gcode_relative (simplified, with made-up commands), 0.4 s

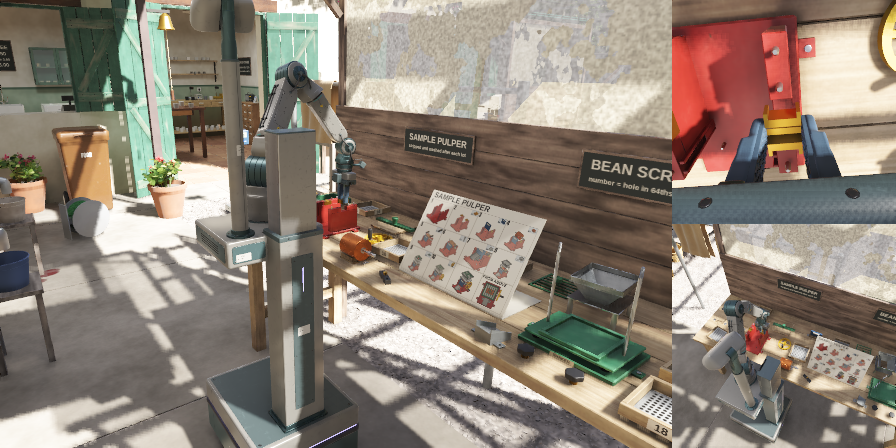R 145 -403 142, 1 4 -100, -100 -1 -1, 27. Base. Camera -1405 691 652, 78 -54 -31, -56 -83 0

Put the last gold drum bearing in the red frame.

G91 G1 X0.0 Y-0.8 Z-7.6 A0.0 B0.0 C0.0 S16.6
